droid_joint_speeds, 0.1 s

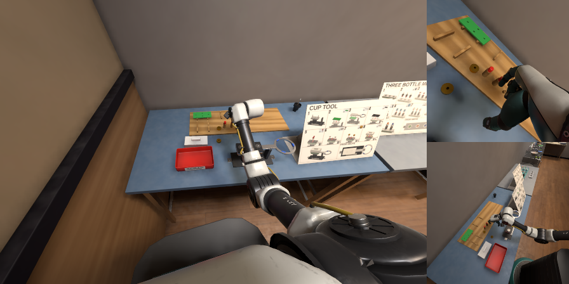R joints 31 8 85 8 -78 0, 595 -289 98, 0 0 -100, 100 -1 0, 47, tips 15 2 124, 15 85 120, 6 43 74, -10 40 66, -21 39 59. Torso joints 444. Base. Head -15 50. Camera 67 -24 663, 62 -17 -77, -26 -97 0

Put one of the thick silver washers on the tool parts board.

[-0.24, -0.02, 0.52, -0.10, -0.26, 0.17, 0.67, 0.002, 0.047, -0.065, 0.001, -0.027, 0.001, 0.000, 0.000, 0.000, 0.000, 0.000, 0.000, 0.000, 0.000, 0.000, 0.000, 0.000, 0.000, 0.00, 0.00, 0.00]
